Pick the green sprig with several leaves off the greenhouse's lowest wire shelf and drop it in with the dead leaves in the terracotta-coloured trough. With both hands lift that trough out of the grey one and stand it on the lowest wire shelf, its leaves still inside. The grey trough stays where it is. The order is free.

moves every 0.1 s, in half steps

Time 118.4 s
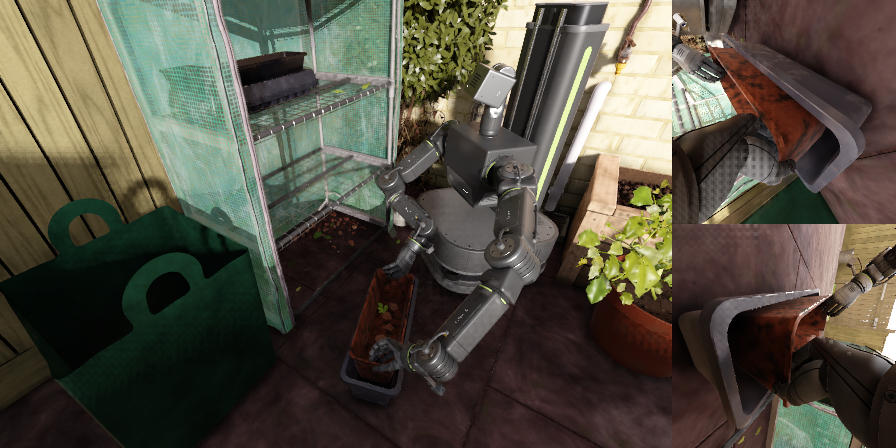C534 R539698460429568519485512402000t513535604i517547605m504544605r490539601l477543592e550654545 L520698372420560492488471405003t513467603i518449605m503452605r490457602l477454592e599627395

Re512474499 Le479494517
Re510478499 L500496500e483496515
R502498502 Le487498513
L500498500496496500500
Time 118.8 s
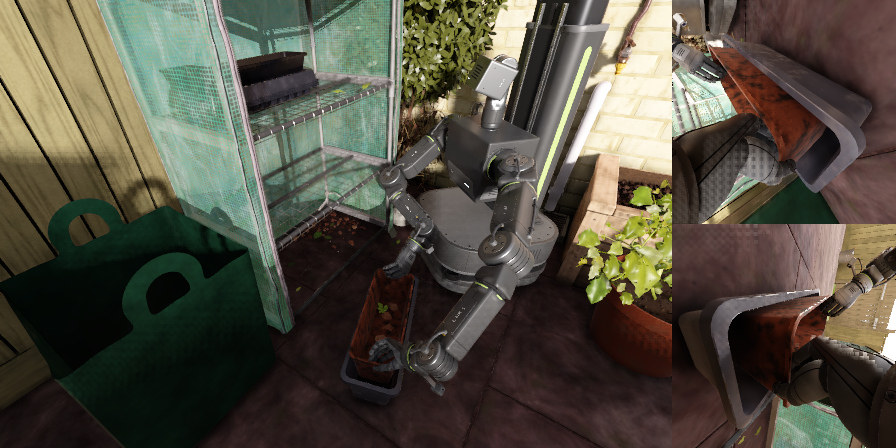C534 R539698460429568519485512402000t513535604i517547605m504544605r490539601l477543592e551651544 L520698372420560492488471405004t513467603i518449605m503452605r490457602l477454592e596626398

hold
L500496500
hold
hold
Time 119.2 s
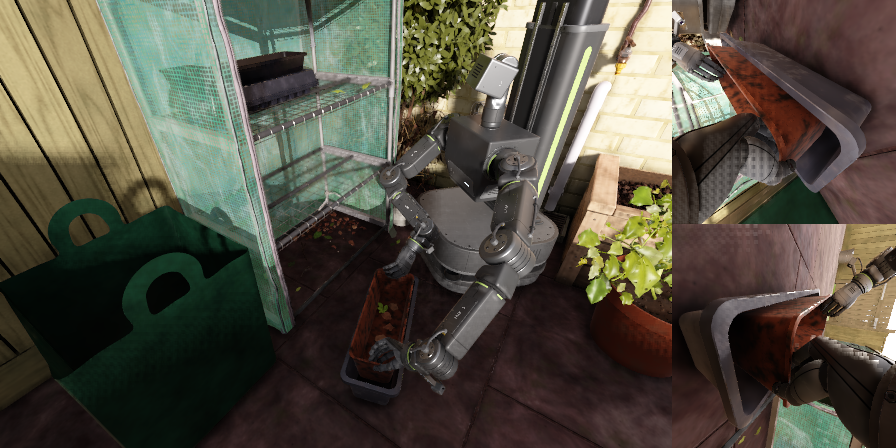C534 R539698460429568519485512402000t513535604i517547605m504544605r490539601l477543592e551650545 L520698372420560491489471405004t513467603i518449605m503451605r490457602l477454592e597625397

hold
R500498500
Re514522505 L500498500
Re531546512
Re549566519
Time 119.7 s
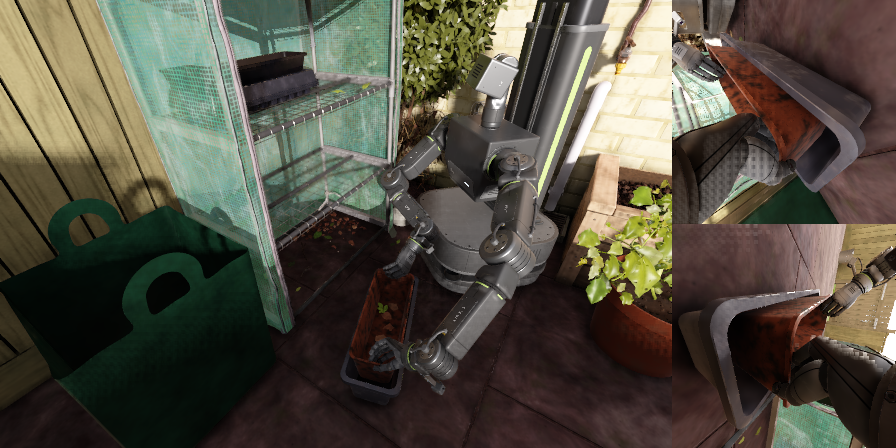C534 R539698460429568519485512402000t513535604i517547605m504543605r490539601l477543592e553653545 L520698372420560491489471405004t513467603i518449605m503451605r490457602l477454592e597625397

Re561574518
Re565570514
hold
Re530528502
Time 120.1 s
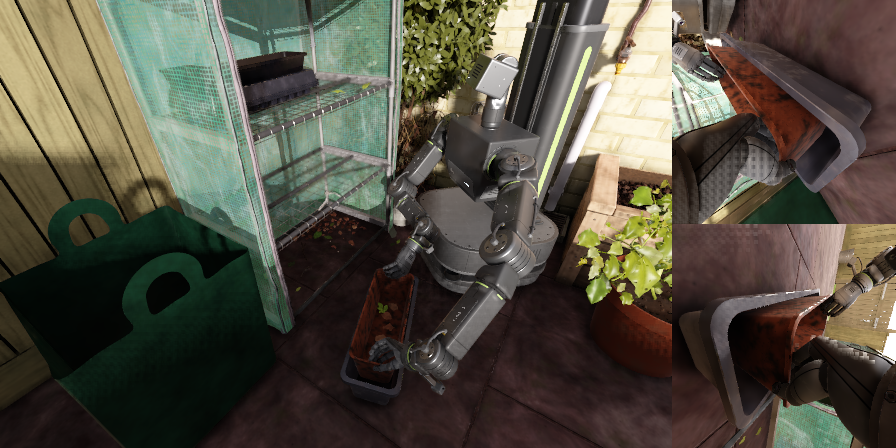C534 R539698460429568519485512402000t513535604i517547605m504544605r490539601l477543592e562663548 L520698372420560491489471405004t513467603i518449605m503451605r490457602l477454592e597625397

Lt500487495m501509496
hold
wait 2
R500496500 L500496500
R500492500e500494498 L500492500e492502507
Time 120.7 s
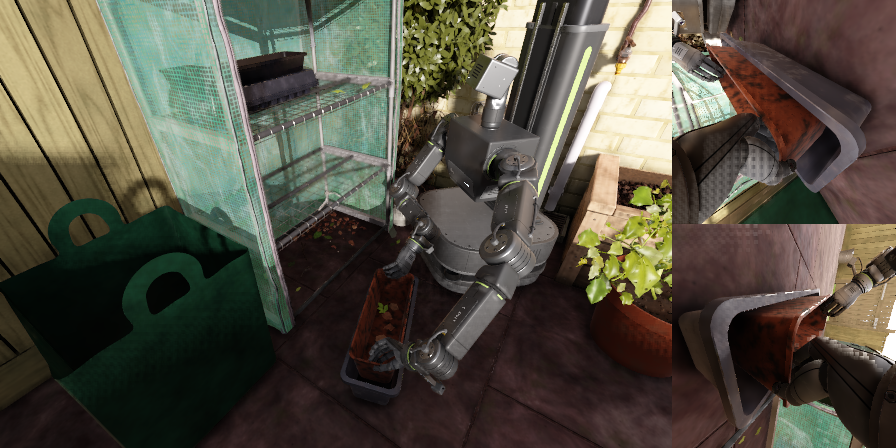C534 R539698460429568519485512402000t513535604i517547605m504544605r490539601l477543592e564665548 L520698372420560491489471405004t514467603i518449605m504451605r490457602l477454592e597625397

R500482500e500484498 L500482500e492494507
R502472502e500474498 L500472500e492482505
R502462502e500464498 L500460500498498502500e496468504
R502450502e500454498 L500450500e496458502
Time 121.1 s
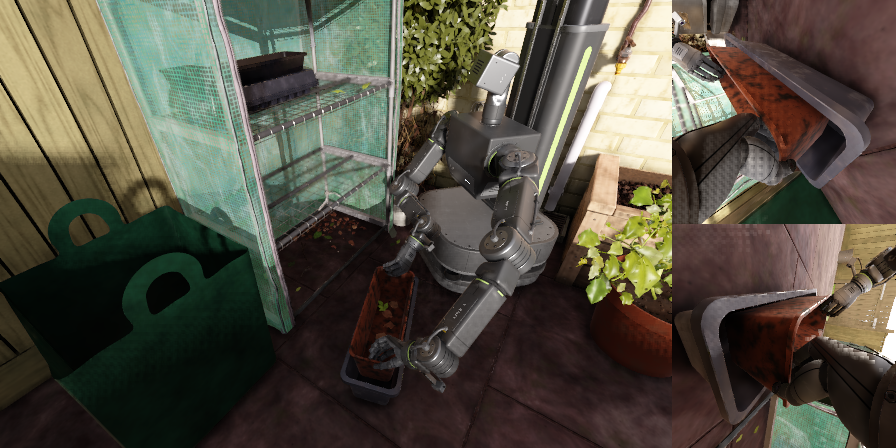C534 R539695460429568519485512402000t513535604i517547605m504544605r490539601l477543592e564661548 L520695372420560491489471405004t514467603i518449605m504451605r490457602l477454592e596622398

R500440500e500444498 L500438500e498446500
R500430500e498438498 L500428500e502436498
R500424502e496436498 L500422500e504430496
R500428502e498438498 L502426500e502436498
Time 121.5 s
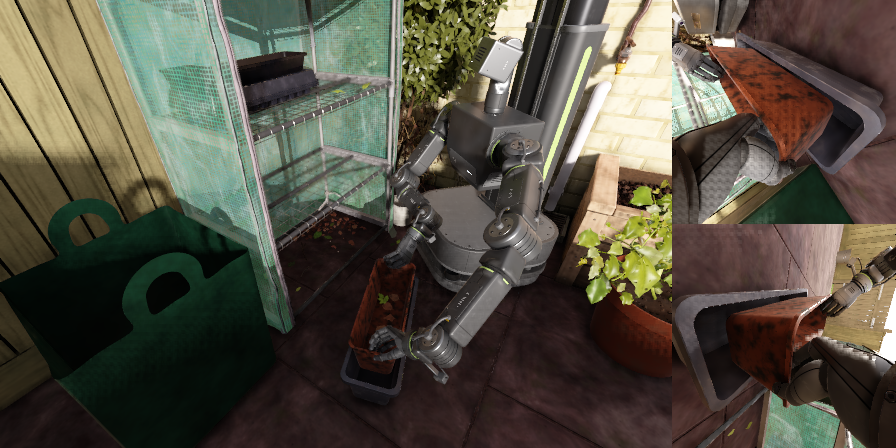C534 R539685460429568519485512402000t513535604i517547605m504544605r490539601l477543592e564652548 L519684372420559491489471405004t514467603i518449605m504451605r490457602l477454592e597612397

R500432502e498438498 L502430502r500503498e500438500
R502436502e500438498 L502436500e496442502
R502436500e500438498 L500436500e494444504
R502434500e500438498 L500434500e496442502
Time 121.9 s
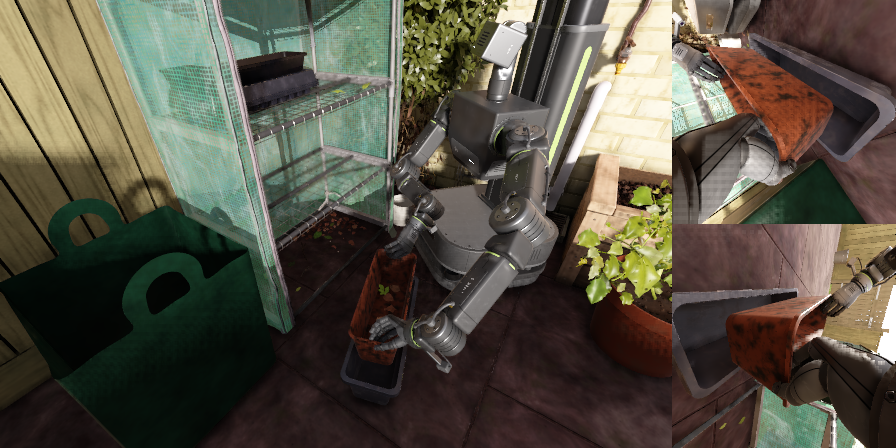C534 R539674460429568519485512402000t513535604i517547605m504544605r490539601l477543592e563642548 L520674372420559491489471405004t514467603i518449605m504451605r489458601l477454592e597601397

R500434500e500438498 L500432500t499487496r501501500e498442502
R500434502e500438498 L502432500e498442502
R500434502e500438498 L502434502e496442502
R502436502e500438498 L502434502e496442502
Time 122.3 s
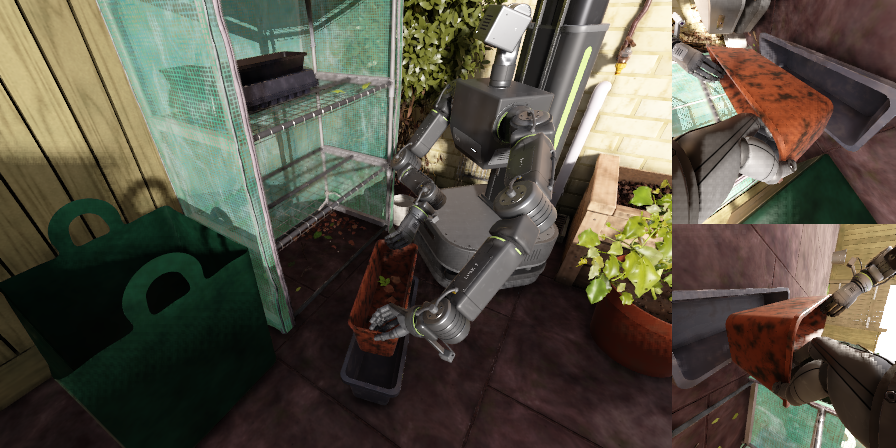C534 R539664460429568519485512402000t513535604i517547605m504544605r490539601l477543592e563632548 L520664372420559491489471405004t513467604i518449605m504451605r490457601l477454592e598591397

R502436502e500438498 L500434502e494442502
R502436500e500438498 L500436500e494444504
R502436500e500438498 L500436500e494446504
R500436502e500438498 L502434500e496444504
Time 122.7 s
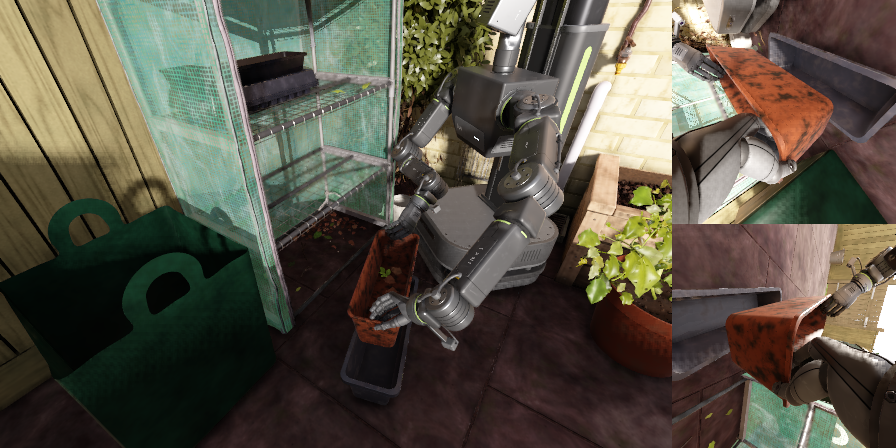C534 R539654460429568519485512402000t513535604i517547605m504544605r490539601l477543592e563622548 L520654372420559491489471405004t513467604i518449605m504451606r490457601l477454592e597581397

R500438502e500438498 L502436502e494444504
R500438502e500438498 L502436502e494444504
R502436502e500438498 L500436502e494444504
R502434502e500438496 L500434502e494444504
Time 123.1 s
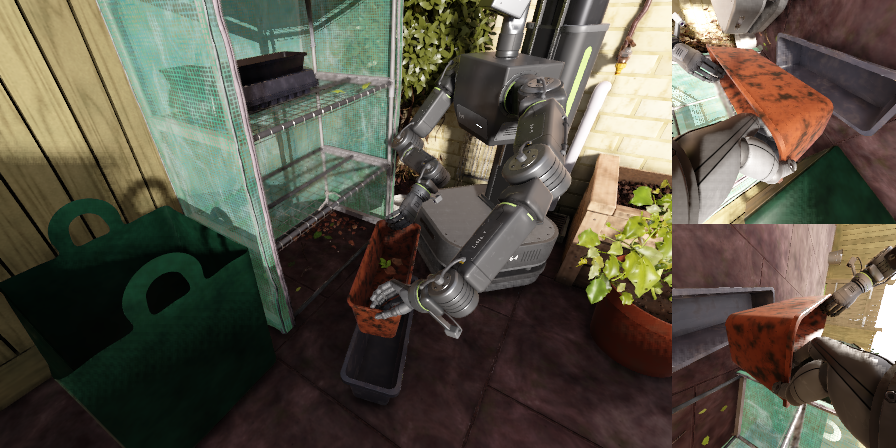C534 R539644460429568519485512402000t513535604i517547605m504544605r490539601l477543592e564612548 L520644372420559491489471405004t513467604i518449605m504451606r490457601l477454592e597571397

R502434502e500438496 L500434502e494444502
R502436502e500438496 L502434500e494444504
R502442502e500438498 L502440500e492448507
R502450502e502440498 L502448500e489456509
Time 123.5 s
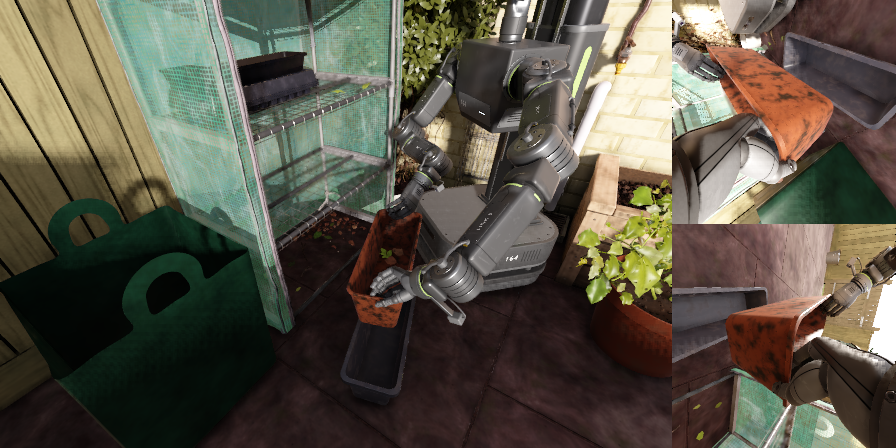C534 R539634460429568519485512402000t513535604i517547605m504544605r490539601l477543592e564602548 L520634372420559491489471405004t513467604i518449605m504451606r490457601l477454592e597561397

R500460502e500454498 L500458502e488468507
R500472502e500470498 L500470502e490480505
hold
hold
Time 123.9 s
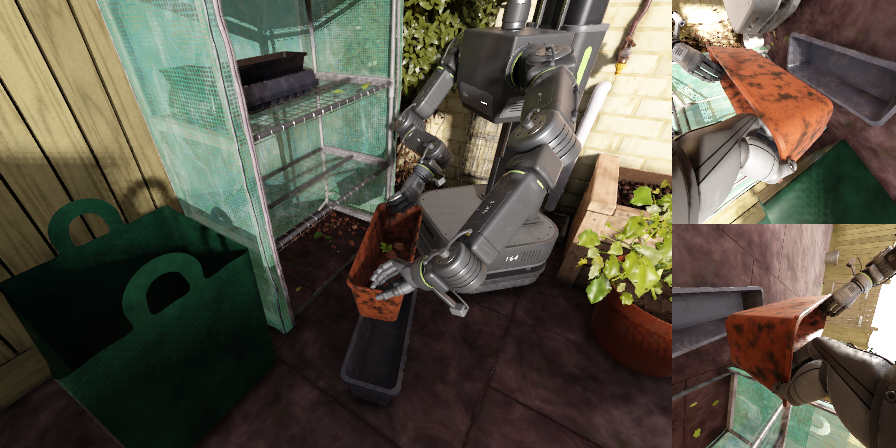C534 R539629460429568519485512402000t513535604i517547605m504544605r490539601l477543592e564596548 L520629372420559491489471405004t513467604i518449605m504451606r490457601l477454592e597556398

hold
hold
hold
R501492512500502500500 L497492512
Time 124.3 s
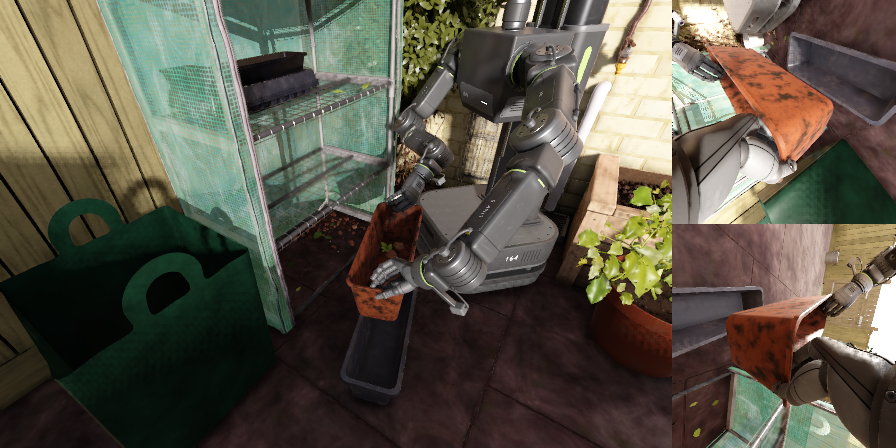C534 R539629460429568519485512402000t513535604i517547605m504544605r490539601l477543592e564596548 L520629372420559491489471405004t513467604i518449605m504451606r490457601l477454592e597556397

R498486522500504500500 L490488525498500500500
R493480541500508500500i500490496r500501500 L479480546498502500500
R490474557498512500500 L470474562496504500500
R487466571496516500500e540542551 L461466581496506500500
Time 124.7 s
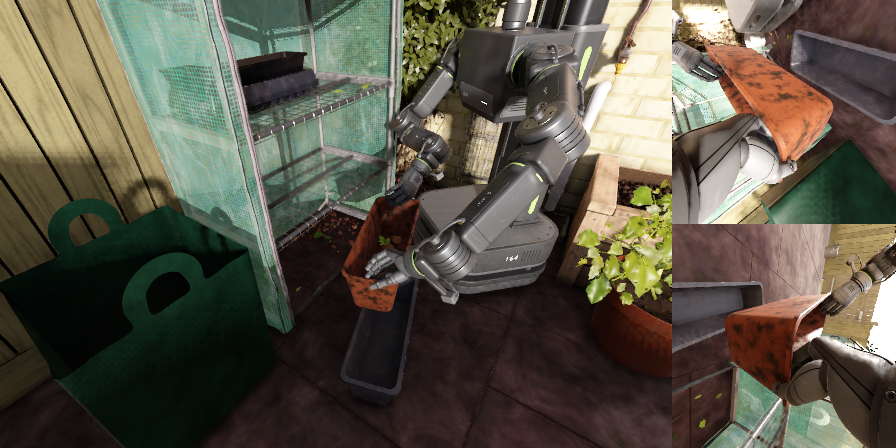C534 R538626466430568522481511403000t513535604i519547605m504544605r490540602l477543592e563596552 L516627379420560492487470405005t513468604i518449605m504451606r490457601l477454592e598552396

R486462585496518500500e590572554 L454460595496506500500
R482458595496522500500i499492497r500499499e628584547 L451456606496508500500t500486494m500510495
R479458602496524502500e631572537 L450456612496508500500
R477458606496524504500e622556530 L448456614494508502500
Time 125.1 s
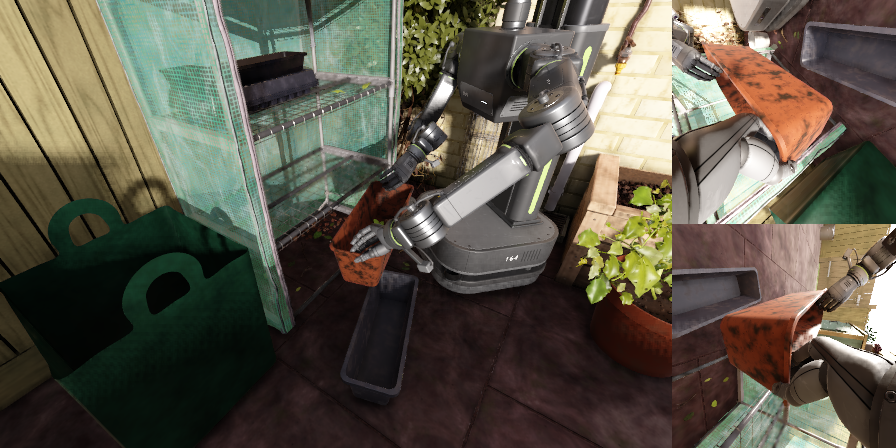C534 R535620480433569526471508405000t513534604i518546604m504543605r490540601l477543592e578608561 L508620395420560495482469407005t513468604i518450605m504452605r490458601l477454592e597546395

R477460606498524504500e608542523 L448456614494508502500
R479458604498524504500e593530516 L448456614494508502500
R479460600498524504500e581522510 L449458610496508502500e461480519
R480464592498522504500e565514510 L453464601496506502500
